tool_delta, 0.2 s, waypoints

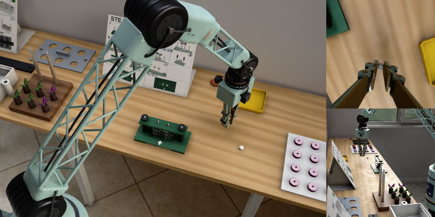R 279 1189 916, 1 100 0, 70 -1 71, 17. Base. Camera 1265, 1 77 64, 100 -1 0

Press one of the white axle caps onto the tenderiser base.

R533477463501500493491 B500500500
